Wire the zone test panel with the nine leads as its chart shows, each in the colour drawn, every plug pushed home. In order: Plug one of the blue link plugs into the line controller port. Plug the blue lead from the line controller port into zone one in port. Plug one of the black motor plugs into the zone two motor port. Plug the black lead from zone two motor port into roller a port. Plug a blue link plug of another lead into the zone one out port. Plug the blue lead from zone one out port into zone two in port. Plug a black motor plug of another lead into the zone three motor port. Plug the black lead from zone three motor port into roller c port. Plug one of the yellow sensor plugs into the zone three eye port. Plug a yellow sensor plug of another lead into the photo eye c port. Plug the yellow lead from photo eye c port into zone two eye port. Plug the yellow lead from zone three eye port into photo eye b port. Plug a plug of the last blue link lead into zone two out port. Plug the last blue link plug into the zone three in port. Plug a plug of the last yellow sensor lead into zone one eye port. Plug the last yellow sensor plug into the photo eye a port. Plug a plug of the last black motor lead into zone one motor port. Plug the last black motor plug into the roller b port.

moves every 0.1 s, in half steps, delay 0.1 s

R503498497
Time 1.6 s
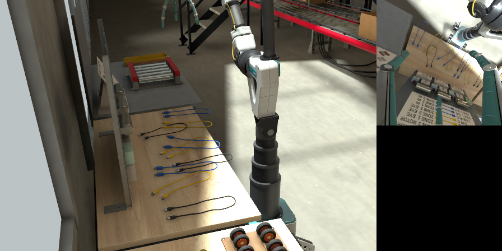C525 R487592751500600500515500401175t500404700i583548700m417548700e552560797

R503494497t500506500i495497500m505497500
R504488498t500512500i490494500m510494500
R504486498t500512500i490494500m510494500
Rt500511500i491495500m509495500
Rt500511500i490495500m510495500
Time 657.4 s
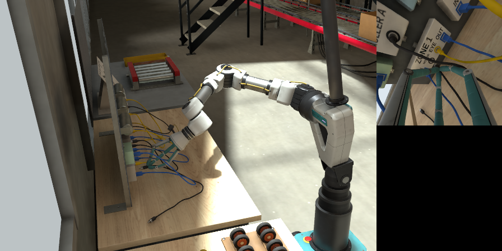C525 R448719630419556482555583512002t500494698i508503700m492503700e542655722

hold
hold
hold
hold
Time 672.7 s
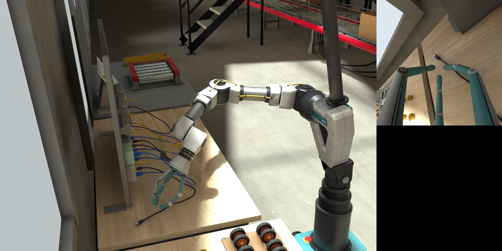C525 R457729571445567450549574546025t500481699i516510699m484510700e530664688

hold
hold
hold
hold
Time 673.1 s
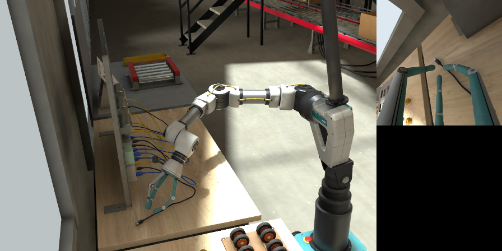C525 R453731570447567448547575547025t500481699i516510699m484510700e530666687

hold
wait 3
R485506485t500501499i498499499m502498499
R467518472t500504499i495497498m506496498
R460530467t500501500i499499500m501499500
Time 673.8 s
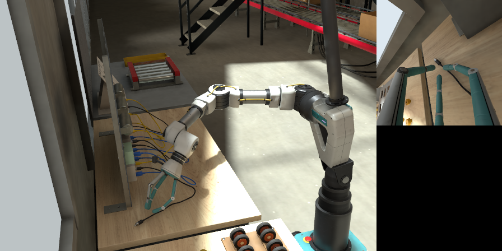C525 R451732568447567448548575547020t500483699i514508698m486508699e530668684

R467536472t500502499i497498499m503498499
R480534482t500500501i501501501m498501501
R491532489500500500500t500502500i498499500m503498500
R498524494t500499501i501500501m500500501
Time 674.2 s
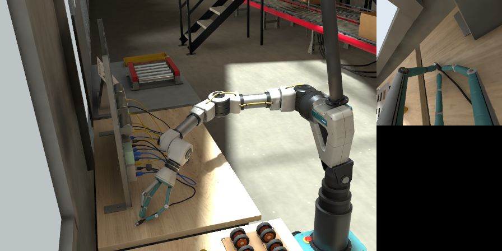C525 R446738564447567448548574547017t500484699i513508699m487507699e530674678

R501514497t500504501i497498501m503498501
R504506500m503499501
R504506500t500505500i497500501m504499501
R504506500t500501499i496499500m505499500
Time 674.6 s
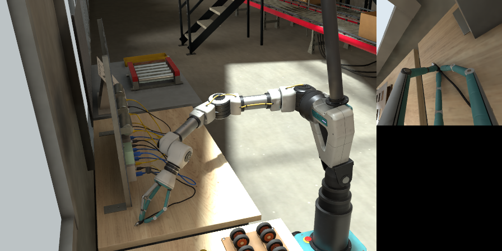C525 R446739564447567448548574547009t500487700i510504699m491503700e530675678

Ri495499500m501502500
Rm500502500
Rt500505499i496500499m506499499
R504504500t500506498i495500498m508499498
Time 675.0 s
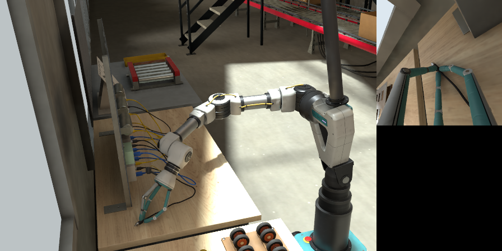C525 R446740564447567448548575547008t500486700i508502699m491502699e530675678

hold
hold
Rt500505499
hold
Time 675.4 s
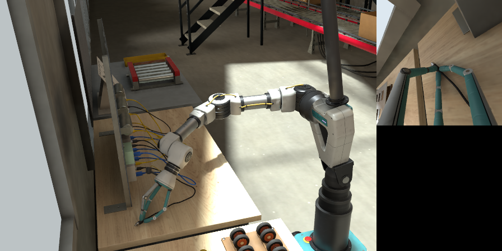C525 R446740564447567448548575547007t500487699i508502699m492502699e530675678

hold
R510484503
R520466507500502500500
R547454513497508503500
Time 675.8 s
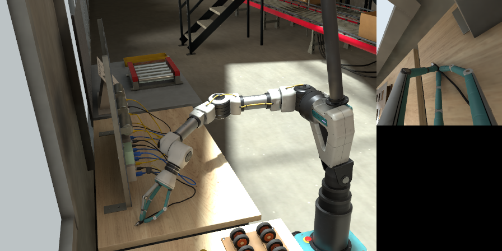C525 R447738565447567448548574547006t500489699i508503699m492503700e530674679

R574452522494514507500
R594458529493518509500
R602464532493520509500t500501500i494498498e508440546
R602466534495520509500
